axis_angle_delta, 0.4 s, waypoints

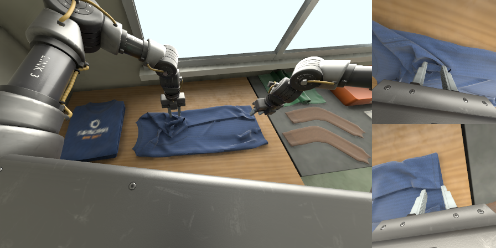R 530 -327 66, 19 4 -98, 19 -98 0, 36. L 481 102 65, -15 -3 -99, 23 -97 0, 34. Base. Head 6 60. Camera 116 6 611, 49 5 -87, 10 -99 0

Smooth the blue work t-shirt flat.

right position: -3.1 -0.3 1.9; rotation: -0.15 0.73 0.67 2.9
left position: 0.1 0.0 -3.1; rotation: 0.05 -0.98 0.19 0.3
base: 0.0 0.0 0.0
head: -0.2 0.0
